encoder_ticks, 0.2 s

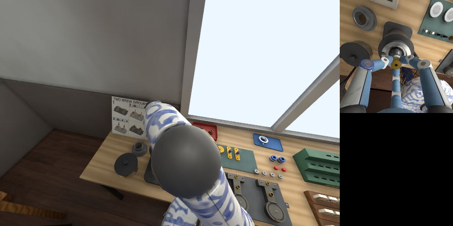R joints -85 26 -47 110 23 54 133, 347 309 259, 0 0 -100, -26 -97 0, 18, tips 0 -17 146, 15 8 146, -16 8 146. Torso joints 580. Base. Camera 19 171 846, 68 16 -72, 23 -97 0
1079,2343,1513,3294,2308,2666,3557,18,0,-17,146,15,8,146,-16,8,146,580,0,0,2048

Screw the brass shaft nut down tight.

1081,2338,1517,3295,2302,2667,3539,6,0,-18,146,16,8,146,-17,8,146,580,0,0,2048
